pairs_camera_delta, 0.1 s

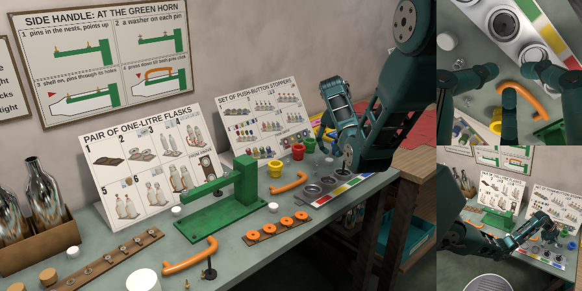R 386 15 1127, 5 89 45, -61 39 -70, 28, tips 0 -22 152, 20 12 152, -19 11 152. Base. Camera 1391, -5 -90 -44

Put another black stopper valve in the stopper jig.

position x=-52 y=-7 z=-11 rotation rx=-0.6 ry=-5.4 rz=-2.5 grip=+2 thumb thumb_x=+0 thumb_y=-1 thumb_z=+0 index index_x=+0 index_y=+0 index_z=+0 middle middle_x=-2 middle_y=+0 middle_z=+0
